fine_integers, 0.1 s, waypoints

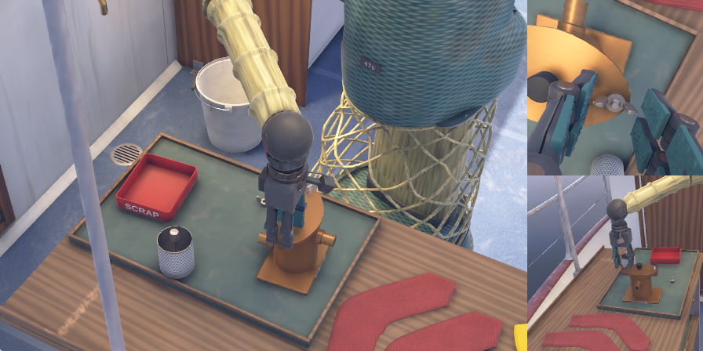R 781 224 1020, 0 1 -100, 95 32 0, 45. Camera 1635 905 2259, -53 -46 -71, -66 75 1
78101,22432,101998,-18321,-25391,-125,4477

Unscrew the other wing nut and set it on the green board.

78125,22390,101139,-18285,-25407,-145,4478
